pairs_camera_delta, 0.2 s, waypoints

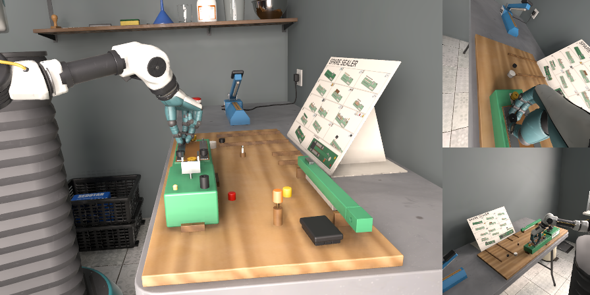R -100 -23 931, 4 96 27, 59 -24 77, 8, tips 12 35 124, 24 60 125, 7 57 125, -9 40 58, -21 40 53. Base. Camera 315, -5 -96 -27

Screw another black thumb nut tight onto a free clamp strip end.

position x=-2 y=-1 z=+2 rotation rx=+1.0 ry=+23.5 rz=+6.4 grip=-8 thumb thumb_x=+8 thumb_y=+30 thumb_z=-13 index index_x=-3 index_y=-14 index_z=-6 middle middle_x=-2 middle_y=-15 middle_z=-8 ring ring_x=+0 ring_y=+1 ring_z=-1 little little_x=+0 little_y=+1 little_z=-2 | base forward=+0 left=+0 turn_left=+0.0
